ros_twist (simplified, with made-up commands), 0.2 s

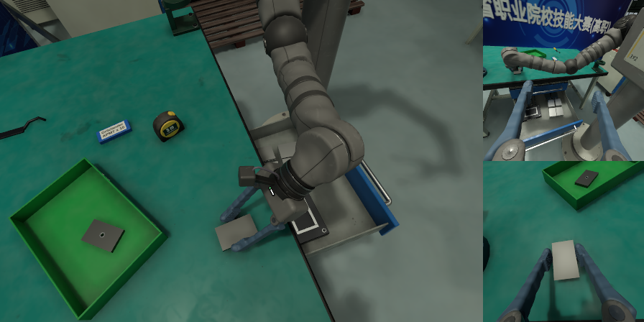R 694 -391 832, 18 -68 -72, -97 -25 0, 48. L 446 123 1096, -22 -93 -30, -97 23 0, 124. Camera 850 -355 1351, -52 0 -85, 13 99 -8

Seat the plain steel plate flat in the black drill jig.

right_twist: {linear: {x: -0.009, y: 0.028, z: 0.060}, angular: {x: 0.06, y: -0.02, z: 0.64}}
right_gripper: {position: 0.039}
left_twist: {linear: {x: 0.000, y: 0.000, z: 0.000}, angular: {x: 0.00, y: 0.00, z: 0.00}}
left_gripper: {position: 0.124}
